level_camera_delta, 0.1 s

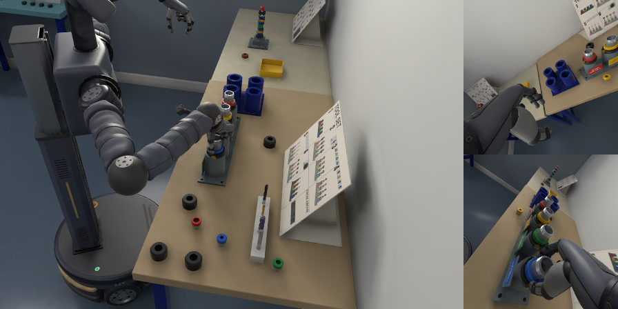R -7 807 1000, 0 100 0, 37 0 93, 47, tips 15 14 124, 24 77 125, 6 76 126, -10 42 56, -22 42 51. L -185 634 1551, 0 100 0, -100 0 -5, 46, tips 15 -16 124, 24 -77 125, 6 -78 125, -10 -40 66, -21 -39 59. Base. Camera 937, 4 65 76, 100 -6 0

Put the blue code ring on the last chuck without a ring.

R500496500500500500504t500499500i500503500m500503500r500500500l501500500 L500500500500500500501t500500500i500500500m500500500r500500500l501500500
